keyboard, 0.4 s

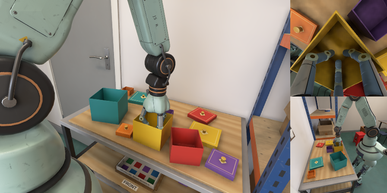R 46 361 478, -1 100 -1, 97 1 -24, 26, tips 0 -21 147, 18 11 147, -18 10 147. Base. Camera 417, 1 43 90, 100 -3 0

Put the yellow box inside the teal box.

> f1 z13 thumb 0 -7 0 index 6 3 0 middle -6 4 0
